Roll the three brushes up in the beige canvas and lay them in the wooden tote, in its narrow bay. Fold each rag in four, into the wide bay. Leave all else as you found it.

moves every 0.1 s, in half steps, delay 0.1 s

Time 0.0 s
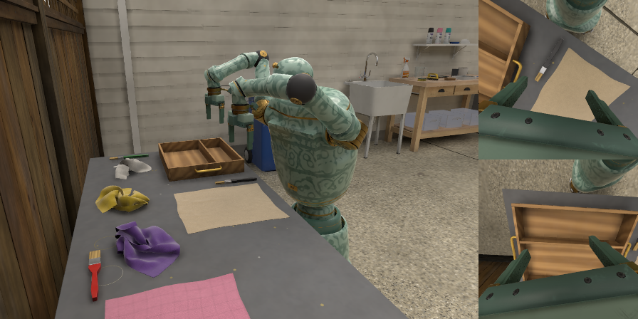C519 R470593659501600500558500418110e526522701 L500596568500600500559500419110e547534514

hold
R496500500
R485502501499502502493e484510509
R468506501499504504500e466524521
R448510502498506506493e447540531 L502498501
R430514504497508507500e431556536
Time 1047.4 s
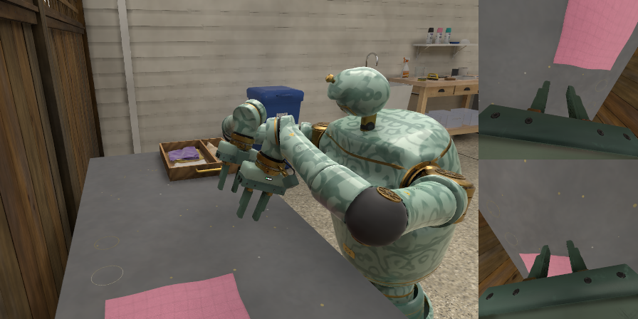C519 R492599466470594483589534530032e497576541 L505600426465594496411466470032e555565366

B502557499
B502552499
B501549500
B501545500
B501542500
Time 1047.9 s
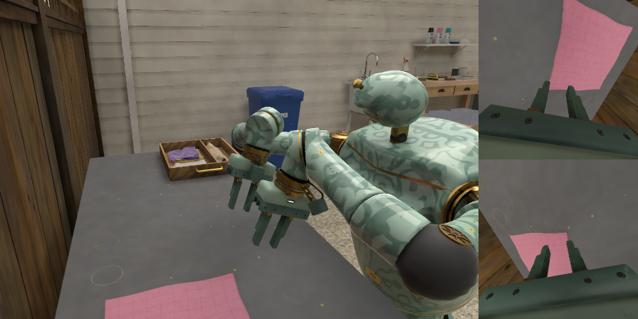C519 R500599439470594483589534530032e505576514 L513600399465594496411466470032e563565339

B501538500
B501534499
B501529500
B501525500
B501520500
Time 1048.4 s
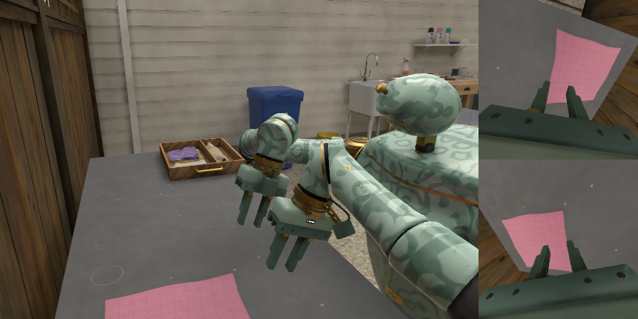C519 R506599421470594483589534530032e511576496 L519600381465594496411466470032e569565320

B501516500
B500511500
B500506500
hold
hold
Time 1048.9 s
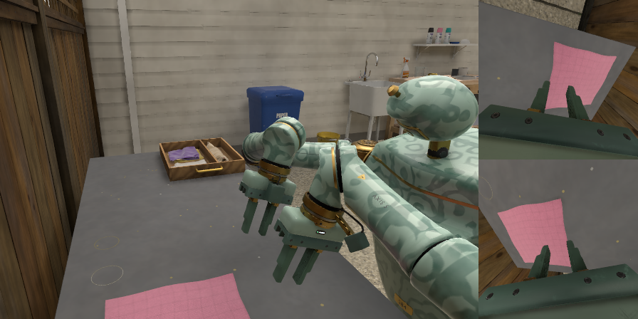C519 R508599413470594483589534530032e513576489 L521600374465594496411466470032e571565313

hold
hold
R496502500 L497502497501500498500
R485508501500500496500 L488508493503500497500
R472516500498500493500 L477516487506500496500
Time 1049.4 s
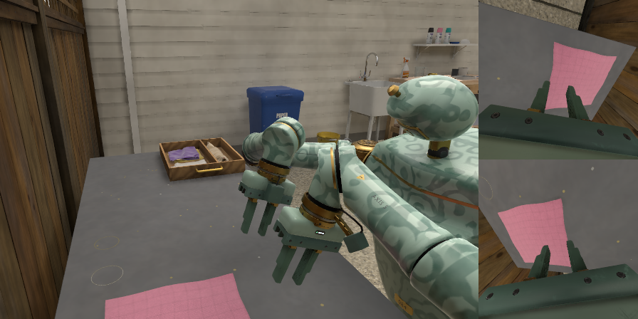C519 R507600414470594483589534530032e513576489 L520600373466594496411467470032e571565313

R460524500497498490503 L466524483507500494503
R449530500498498489500 L457528477509500493500
R442534500497498486500 L452532475510502491500
R441534499497498486500e502548488 L449534472511500489500
R440536501497498486500e503546482 L449536472512500490500
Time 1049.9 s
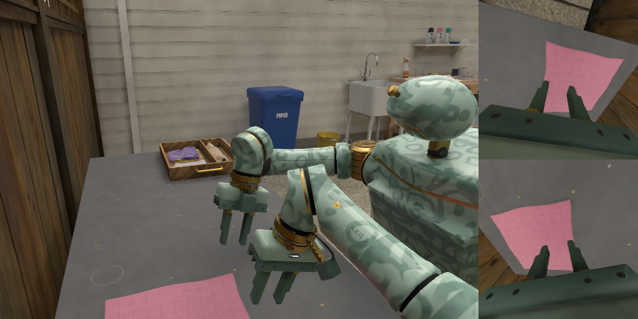C519 R495607413481596481592524531035e513585488 L510607368473596504408476469035e570574313

R440536501497500486500 L450534473512500492500
R440534501497500486500 L449534472510500491503
R438534500496498488503 L448534474510500491500
R438534500496498488500 L448534474512502492500
R438534500497498486500 L449532472512502492500
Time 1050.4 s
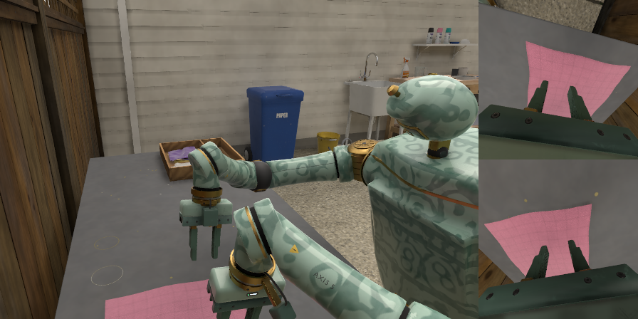C519 R478616413495597478594512532038e513594482 L497617360483597514406488467038e566582317

R441532499496500488500 L449532472510500491500
R447530499497500490500 L453528476509500493500
R453524499497500490500 L460526481507500494503
R466516500498498493500 L471518485506500496500
R478508500 L482510491
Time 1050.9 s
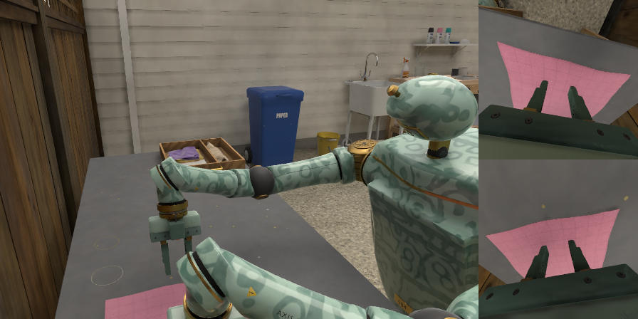C519 R464624412508597476594500533038e514594471 L485625354491597523406499467041e560586326

R491502501 L493502497
hold
L500498500500500500500
hold
hold
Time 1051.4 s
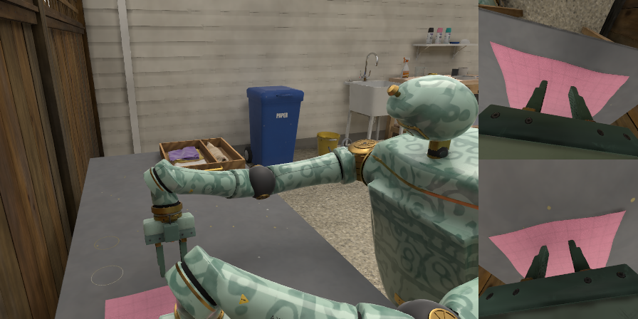C519 R462625412508597476594500533038e514592467 L483626353492597525406500467041e558585330

hold
R500504500 L500502500
R498512499500502500500 L499510497
R498524499 L497524497498500499500
R496532499500502500500 L496532494
R496538500502502501500 L494536493498502499500
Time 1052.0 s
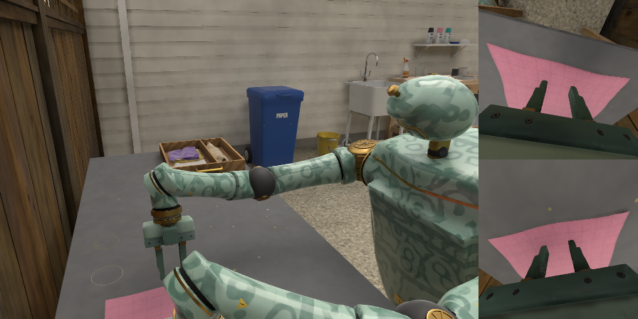C519 R462628412508597476595500532038e514593467 L482629352492597524406500467041e558587331

R496536499 L492534493
R496526499502502501500 L495526496
R498516499 L497516497499500502500
R500506500 L501506498
hold
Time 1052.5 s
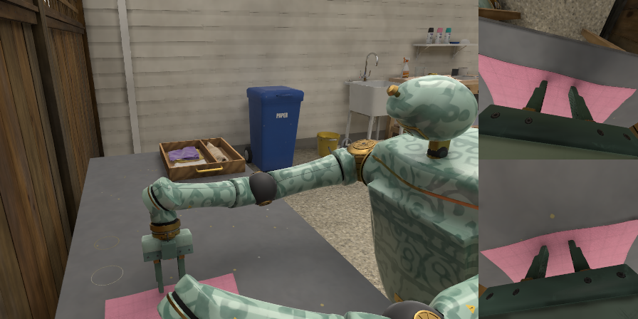C519 R460636412508597477595500531038e515596465 L481637351492597523405500468041e557590333

hold
hold
R502500501 L500500500
R502504501 L500504500
R502506501 L502506501
R502506501 L502506501
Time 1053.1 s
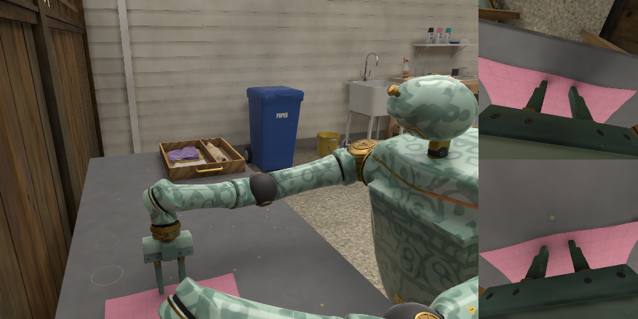C519 R460637412508597477595500531038e515597465 L481638350492597523405500468041e557590333

R500504500 L502506501
R500504500 L502506501
L500506500
L500508500498500499497
R500506500
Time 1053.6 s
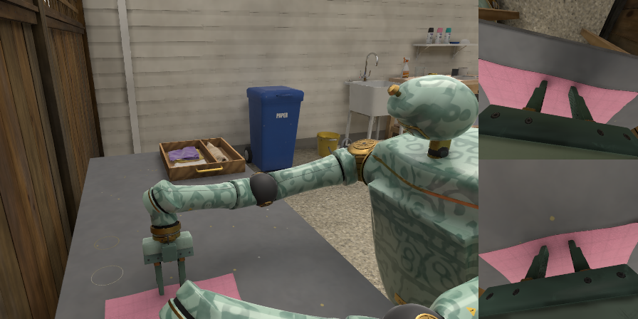C519 R461638412508597477595500531038e515597465 L481639351492597523405500468041e557591333

L500506500
R500506500500500500496 L500506500500500500497
hold
hold
hold
R500506500500500500496 L500506500500500500494
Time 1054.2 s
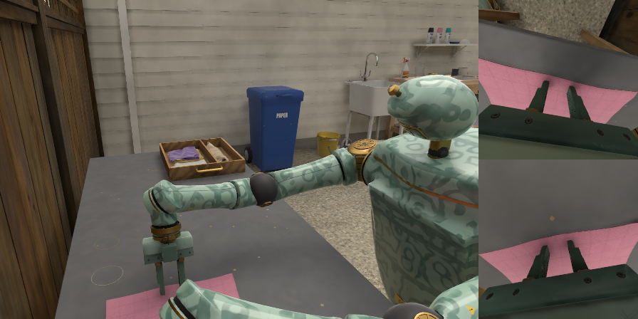C519 R461638412508597477595500531034e515597465 L481639351492597523405500468035e557591334

hold
hold
hold
R500504500500502500495 L500508500500500500497
R500506500 L500508500500500500497
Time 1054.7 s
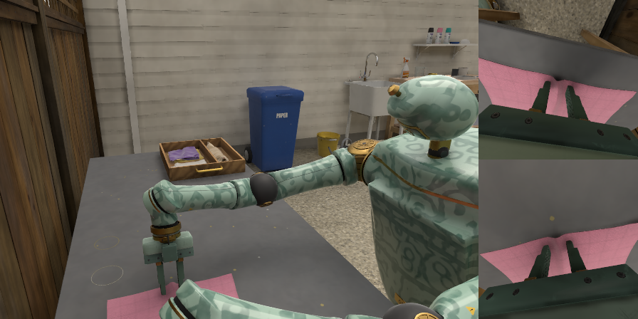C519 R461638412508597477595500531026e515597465 L481639351492597523405500468026e557591334

hold
L498506499
R500506500500500500495 L498506499500500500494
hold
hold
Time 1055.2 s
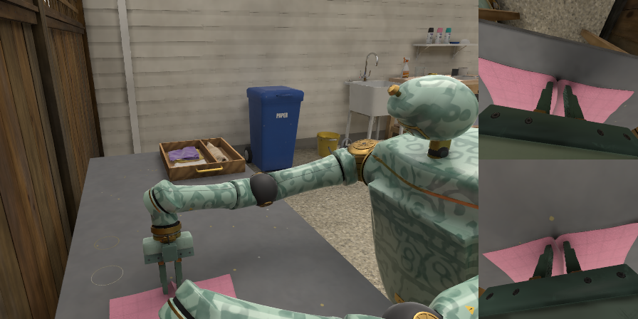C519 R461638412507597476595500531021e515597466 L481639351492597523405500468021e557591334

L500508500
R500506500501500498496 L500508500500500500497
L500506500
R500508500
hold
R500506500500500500495 L500508500500500500494
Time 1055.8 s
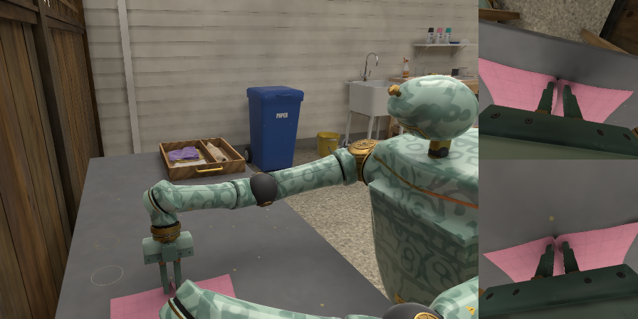C519 R461638412508597477595500531017e515597465 L481639351492597523405500468018e557591334

hold
hold
R500508500
R500508500500500500496 L500506500500500500496
hold
R500506500
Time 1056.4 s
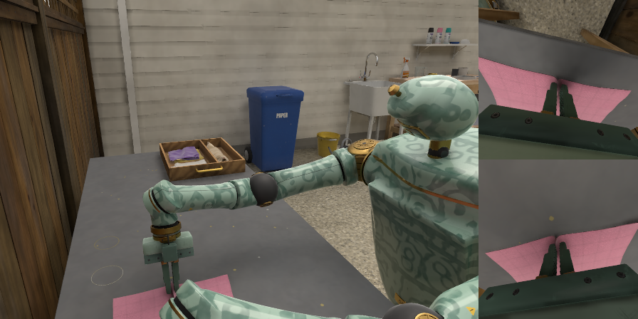C519 R461638412508597477595500531007e515597465 L481639351492597523405499468007e557591334

L500508500
R500506500500500500497 L500508500500500500497
R500508500
hold
L500506500
R498506499500500500497 L500506500498500499497
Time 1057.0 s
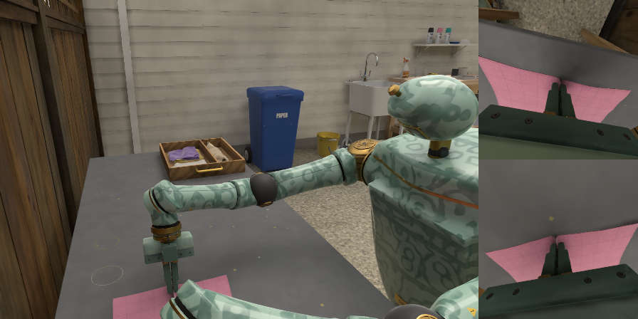C519 R461638412508597476595500531002e515597466 L481639351491597523405499468002e557591333

L500508500
R500508500
R500508500500500500504 L500508500501500498504
hold
hold
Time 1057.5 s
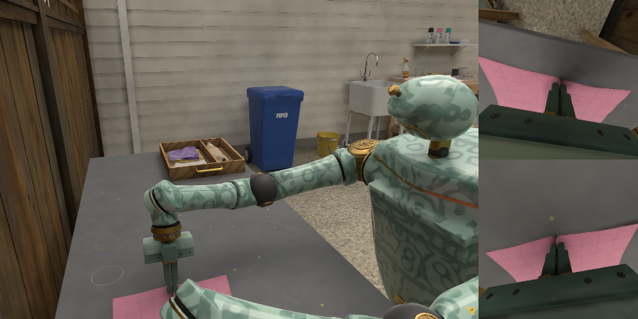C519 R461638412507597476595500531002e515597466 L481639351492597523405500468002e557591334

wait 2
R500504500 L500504500500502500500
R502500501502500501500 L502500501499502502500
R504492501501500503500 L504490501499500504500
R506480502500500506500 L506478500500500504500
R507468503497500507500 L508466501500500506500
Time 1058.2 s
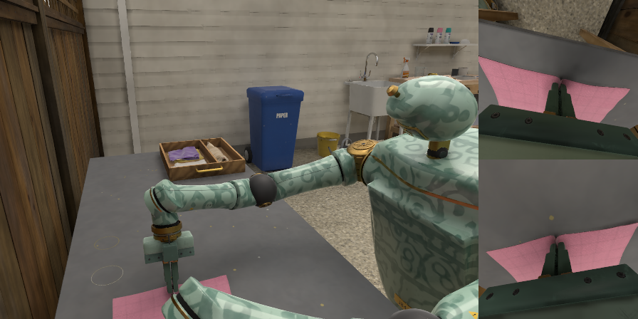C519 R461636412505597477595502531002e515598468 L481637351490597522405497469002e558591331

R508462501497500507500 L510460502497500507500
R508456501499498508500 L512454502497500507500
R510450502499498508500 L514450503497500507500
R511446500499498508500 L515446501496498509500
R511444500497498507500 L515444501495498509500
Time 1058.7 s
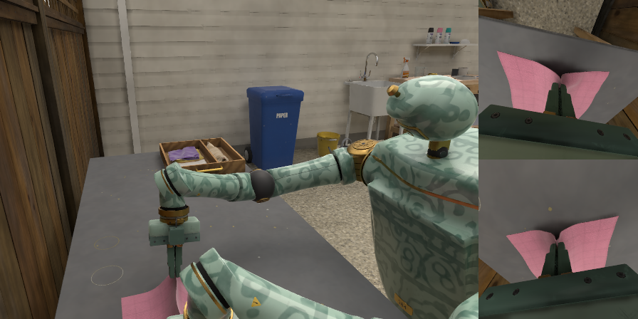C519 R463626412499597475594509531002e514597472 L484626351484597520406490468002e561589325

R511444500496498509500 L515444501496498509500
R510444502498496510500 L516444504496498509500
R509446499498494510500 L520446503497496507500
R507448494498492510500 L525450503495492507500
R504454489496488509500 L533456504495486507500
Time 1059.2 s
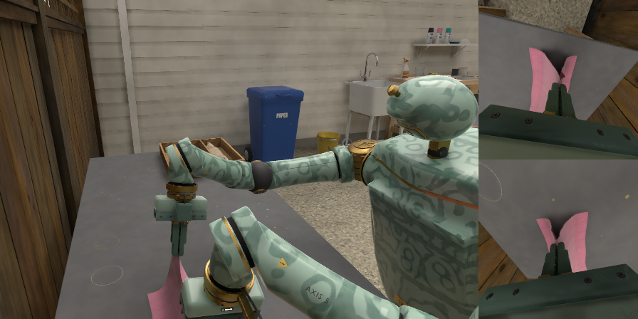C519 R465611412491596473592519535002e513592476 L488612352475596515408481466002e565583319

R504458484496480509500 L542458507493480508500
R501464481498474510500 L552464509493474506500
R500468477498470510500 L558468511493470506500
R499472474498470510500 L560474510494468504500
R500474472497470507500 L560476510495466502500
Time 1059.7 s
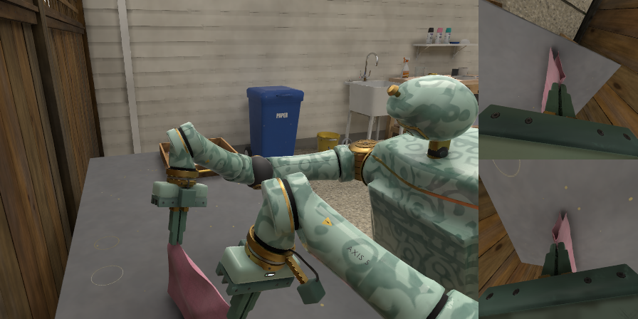C519 R465602407489594469581527553002e513587472 L500602354466594503419472448002e571576311

R502482471498470506500 L560482512495466502500
R506488468500468506500 L558490516496466500500
R507496464500466506500 L558498517498466499500
R508504462499468504500 L557502519499466497500
R510508463499468502500 L556506521499466497500
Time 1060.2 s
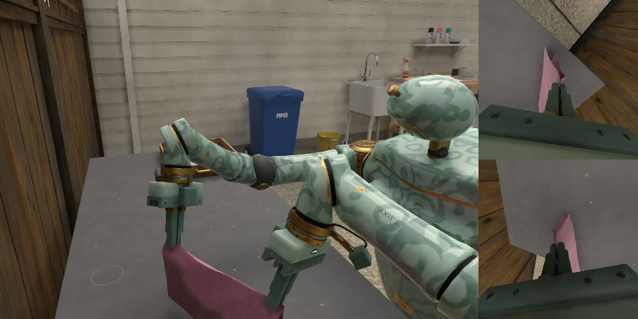C519 R466599399495594466561530573002e514583464 L515599358466593489439469427002e576564308

R509510465501470503500 L554510521499468497500
R508512473501474503500 L545516517501474498500
R509518482499482502500 L535520515501480498500
R510526497500490500500 L526526516499488497500
R508528512499496502500 L518526520498494499500
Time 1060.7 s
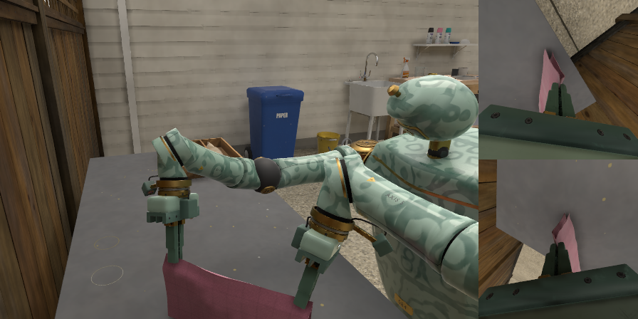C519 R469603391502594465543531585002e516582455 L526603363470593481457469415002e577556310

R510524523 L516526525498498499500
R514520531499500502500 L518522530
R518518537499500502500 L520518533496500499500
R519518539497500503500 L520516538
R519518541497500503500 L522516538496500500500
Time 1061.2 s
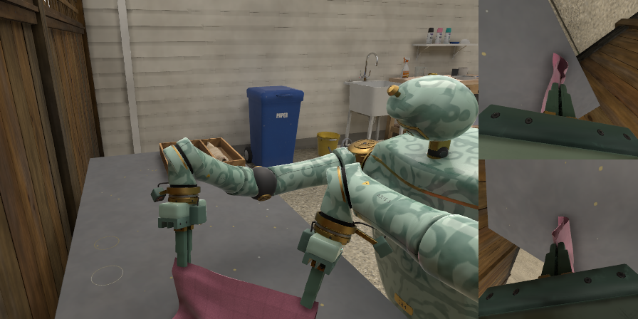C519 R472609398500593464541533585002e514592464 L530609370471593478459467415002e573555315

R519518539 L521518536496500500500
R520520538497502503500e505540543 L521522536496500500500
R518522537 L519524535496498500500
R516526536497502503500 L520524533494498500500e475502538
R516524536497500503500 L518522532494500500500e476502540
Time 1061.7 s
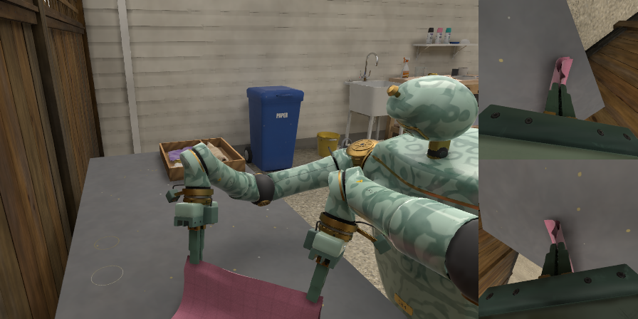C519 R477614408497592461541537584002e515602476 L535615380470592474460463416002e567553324

R516524536497500503500 L520524533496500500500
R516524536497500503500 L518524532496500500500
R515524534497502503500 L518524530496500500500
R514524531497502503500 L517524528496500500500
R513522528499502504500 L515522527496500500500
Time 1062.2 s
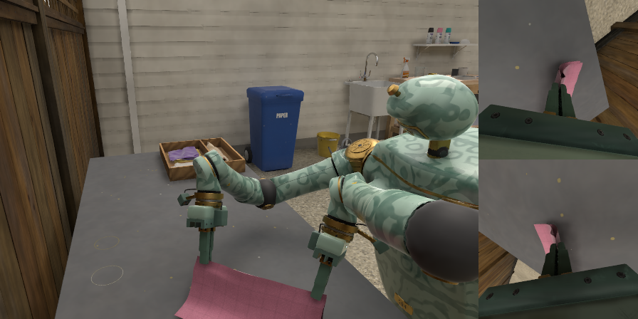C519 R481622417494590457540541582002e520612489 L539622389469590469460458418002e560553337

R511522528499502504500 L514522525
R511522528497500503500 L514522525496498500500
R511522528497500503500 L514522525
R512522526499502504500 L514522525496500499500
R512522524499502504500 L515522523496500499500
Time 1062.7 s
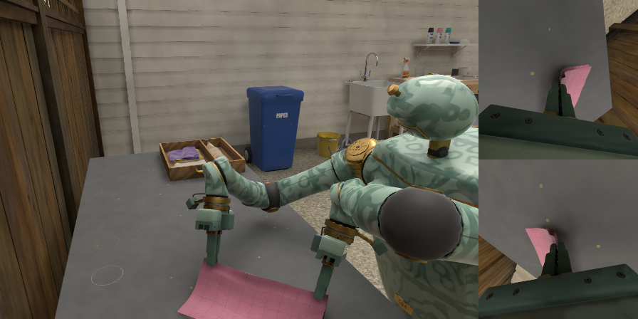C519 R484627423492589455539544581002e524617495 L542628395469589466461456419002e557554345

R510520523499502504500 L514520520
R509518522497502503500 L514520520496500500500
R509518522e521524517 L512520519e490514533
R507518520499502504500 L510518519496498499500e491516529
R506516517 L510516514
